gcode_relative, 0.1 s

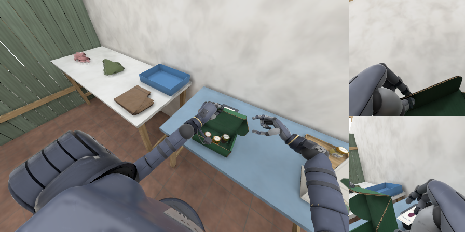R 655 -86 198, -10 87 -47, 81 35 47, 34, tips 15 13 124, 15 81 126, 6 44 74, -10 41 66, -21 39 60. L 598 91 251, 85 -37 -39, -42 -2 -91, 0, tips 16 -42 123, 17 -53 125, 6 -45 63, -10 -43 56, -22 -42 51. Base. Head 35 48. Camera 115 45 674, 55 38 -74, 57 -82 0

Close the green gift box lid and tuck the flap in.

T1 G91 G1 X0.0 Y0.0 Z0.0 A0.0 B0.0 C0.0 S34.3
